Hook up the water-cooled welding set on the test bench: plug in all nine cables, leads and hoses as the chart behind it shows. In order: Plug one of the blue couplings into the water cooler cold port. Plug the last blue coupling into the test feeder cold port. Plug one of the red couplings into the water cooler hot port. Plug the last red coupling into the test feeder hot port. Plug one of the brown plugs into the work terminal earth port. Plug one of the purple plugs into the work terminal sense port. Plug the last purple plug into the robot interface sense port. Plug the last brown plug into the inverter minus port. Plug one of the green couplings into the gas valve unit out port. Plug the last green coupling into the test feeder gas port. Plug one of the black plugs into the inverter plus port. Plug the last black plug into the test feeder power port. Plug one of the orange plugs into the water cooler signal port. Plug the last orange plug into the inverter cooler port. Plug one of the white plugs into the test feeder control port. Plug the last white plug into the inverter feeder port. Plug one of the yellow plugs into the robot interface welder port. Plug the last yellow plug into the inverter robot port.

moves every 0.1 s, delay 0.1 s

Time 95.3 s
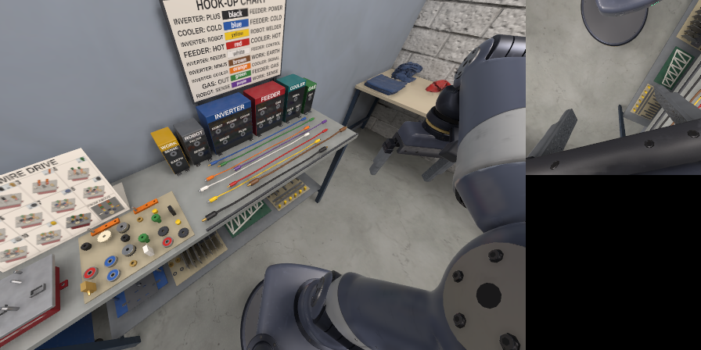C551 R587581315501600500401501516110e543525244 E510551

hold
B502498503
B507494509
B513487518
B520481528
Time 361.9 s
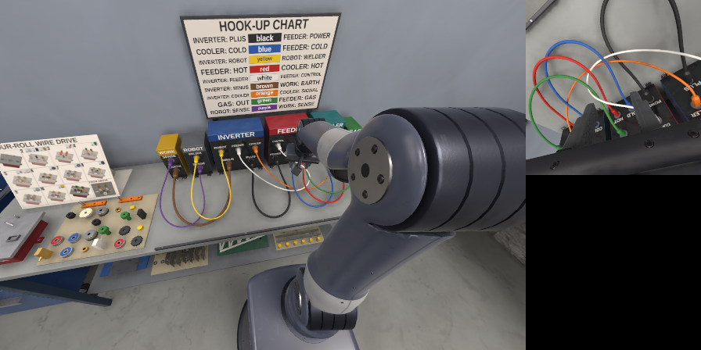C548 R542620368504592538401499512048e539526272 E492548

R530496488
R510498496499502499503
hold
hold
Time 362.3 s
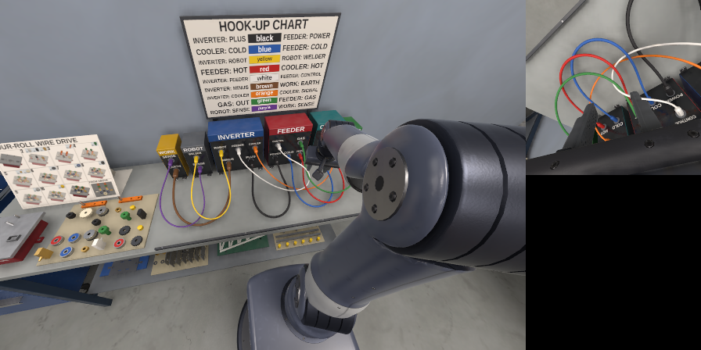C548 R555618363506592538401500517051e540526267 E492548

hold
hold
R508506522501496496495
R516512544501492491491
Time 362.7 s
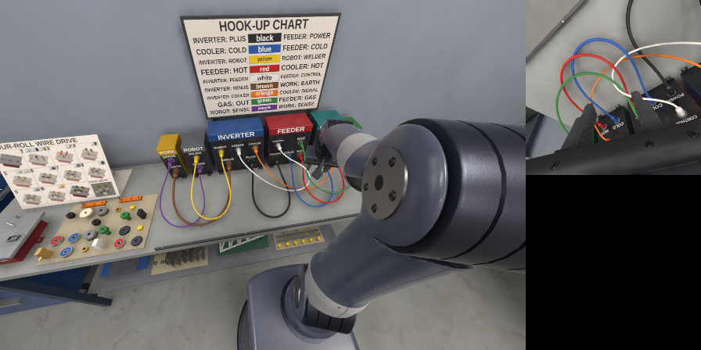C548 R556618364507592538401501516051e540526268 E492548

R519515553501491489500
R519514552501491489496
R519513552502491489500
R519513552502491489496
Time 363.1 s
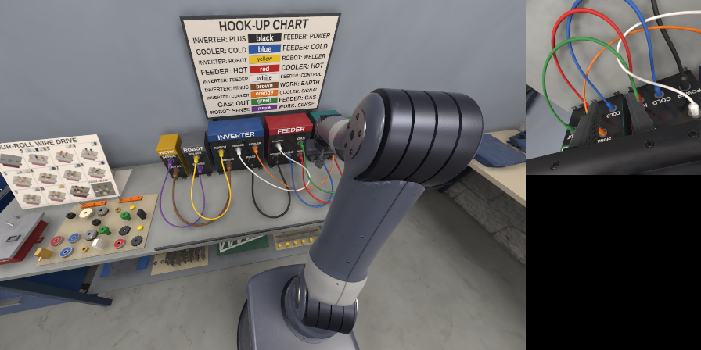C548 R563625386516590540401516503038e543529288 E492548

R518513551502491489500
R518513551502491489495
R517512547502490488500
R516513543502490488500
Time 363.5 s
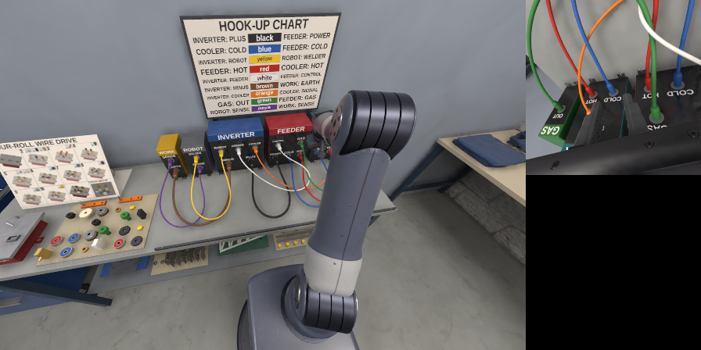C548 R571630409525586545406532491029e546538308 E492548

R515521539502494491500
R514532535502497495500
R512543526
R509545516
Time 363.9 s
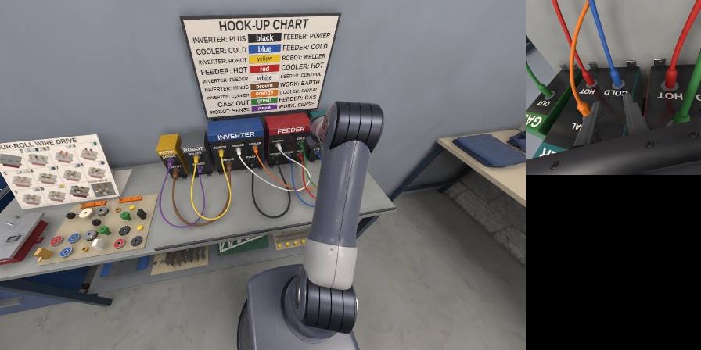C548 R577642425530582548411542484029e548549323 E492548

R505529507
R502509501
R501499499
hold
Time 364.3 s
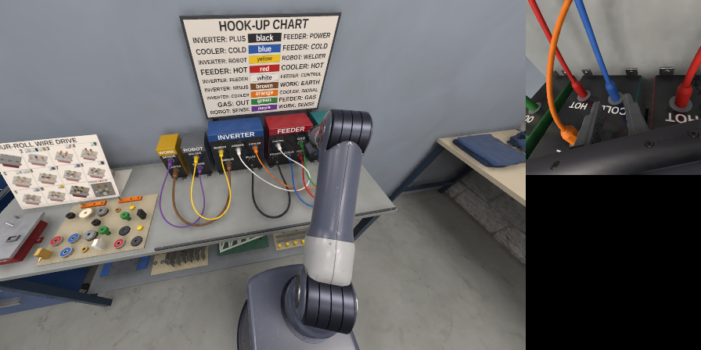C548 R579652428530582549411542484029e550557331 E492548

R501501500
R505510506
R509520512
R509523512
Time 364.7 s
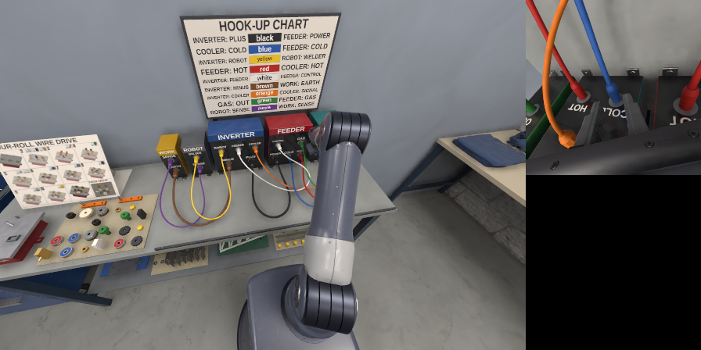C548 R581655430530582549411542484029e551559332 E492548

R507518510
R504509505500500500500
hold
R500499499
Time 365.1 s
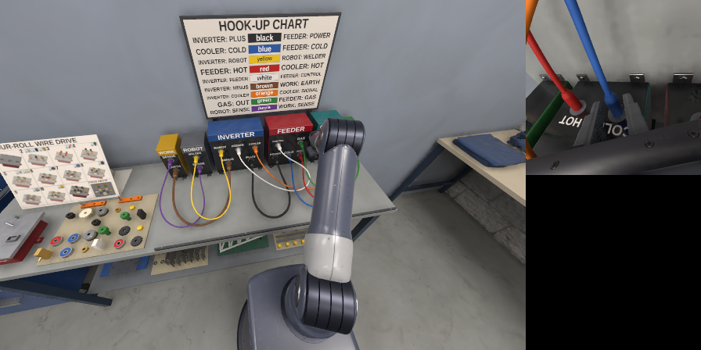C548 R583662434530582548411542484029e553566337 E492548

R500499499500500500471
hold
hold
hold
hold
